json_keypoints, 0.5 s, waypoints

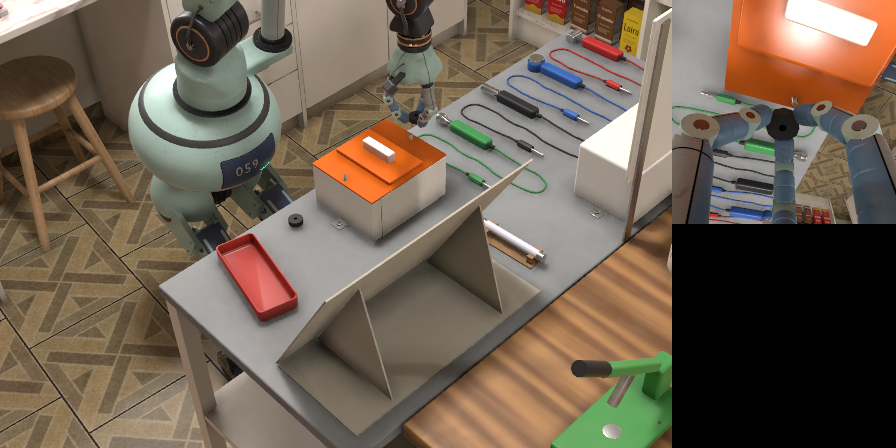R 415 119 155, 1 0 -100, -97 25 -1, 21, tips 0 -20 146, 16 8 146, -16 9 145. Base. Camera 1427 -918 1218, -57 47 -67, 68 73 -7
{"arm": {"points": [413.4, 119.0, 274.6, 434.7, 113.8, 154.8, 394.6, 123.9, 154.4], "thumb": [0.0, -19.7, 145.5], "index": [16.4, 8.1, 146.0], "middle": [-15.6, 9.4, 145.3]}, "base": [0.0, 0.0, 0.000]}

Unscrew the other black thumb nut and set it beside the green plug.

{"arm": {"points": [469.1, 123.3, 267.7, 475.0, 110.5, 147.9, 465.7, 134.9, 147.6], "thumb": [0.0, -5.7, 138.5], "index": [-1.9, -4.0, 134.8], "middle": [-0.7, 0.0, 136.2]}, "base": [-0.2, -0.2, 0.000]}
